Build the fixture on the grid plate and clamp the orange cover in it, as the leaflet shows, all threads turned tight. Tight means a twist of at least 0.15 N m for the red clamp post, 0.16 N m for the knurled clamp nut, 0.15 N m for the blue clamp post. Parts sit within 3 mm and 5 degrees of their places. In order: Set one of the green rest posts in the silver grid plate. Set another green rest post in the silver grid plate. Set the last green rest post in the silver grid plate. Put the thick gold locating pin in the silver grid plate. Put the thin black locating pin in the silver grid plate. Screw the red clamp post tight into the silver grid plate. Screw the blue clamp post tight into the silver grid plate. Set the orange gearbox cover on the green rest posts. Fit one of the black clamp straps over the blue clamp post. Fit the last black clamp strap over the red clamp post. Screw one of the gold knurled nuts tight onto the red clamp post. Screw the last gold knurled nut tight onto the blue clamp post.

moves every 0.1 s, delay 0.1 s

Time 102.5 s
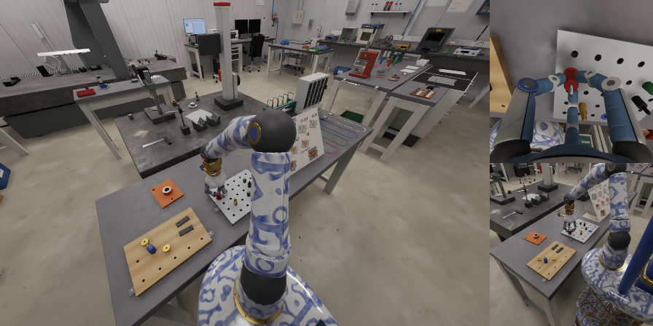C543 R468654371501600501595499531021t500481646i518505646m486512646e512542323

R500499500500501500500t500498499i501502499m498501499
Rt500490500i508507500m491504500
Rt500488501i508508501m488504501
Rt500491501m490503501
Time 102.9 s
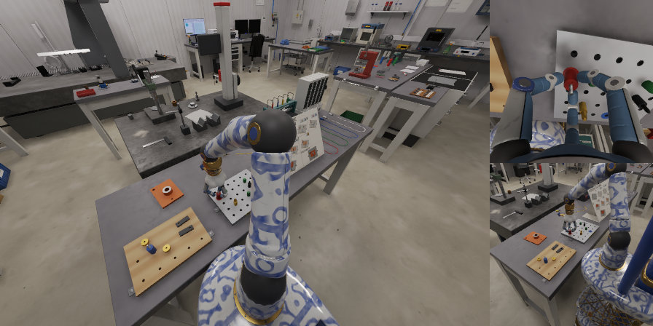C543 R468654371501600501595499530031t500475645i521509645m481514645e512542323

Ri504504501m495501501
Ri502502501m498500501
Ri501502501
R500493499
R499484499
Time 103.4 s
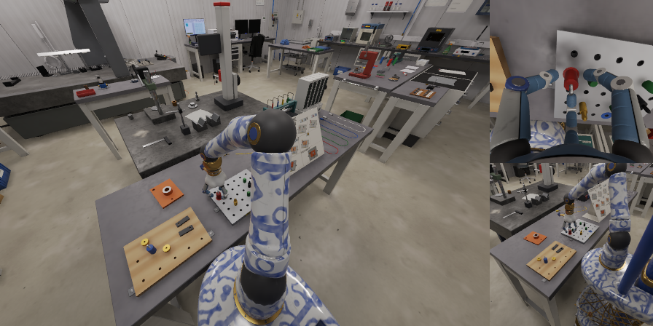C543 R468654371501600501595499530046t500469646i527515646m473516647e512542323

R493476493500497500500
R483472483500492500500
R473478471500483500500e495491481
R465489463500471500500e494495488
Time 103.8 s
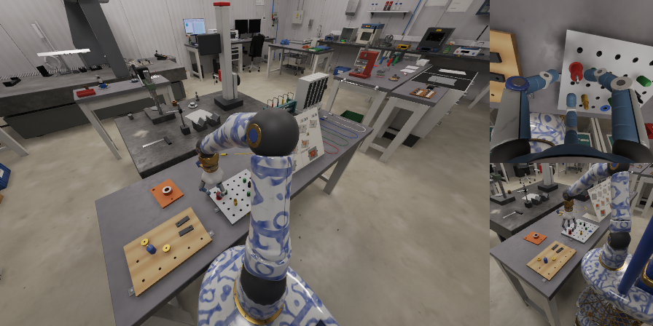C543 R464645367501600501594499535046t500469646i527516647m473516647e511538316

R462497460499459500500e493498497
R460499458499450500500e492501503
R461499458499447500500e493504508
R461500458499446500500e492507513
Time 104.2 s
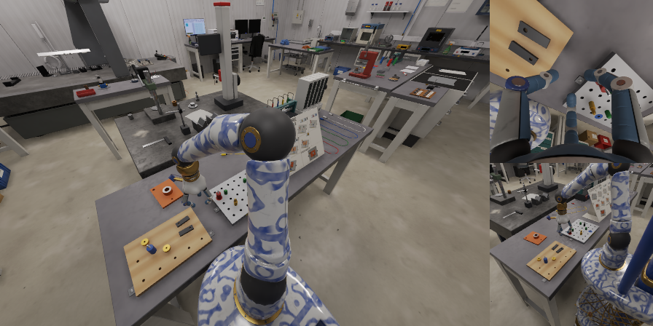C543 R451642353501600501569498572046t500469646i527516647m473516647e508537313

R460500458499445501500e489509518
R460499458499445501500e485512521
R461499459499447500500e480515523
R461499459499448500500e474518523
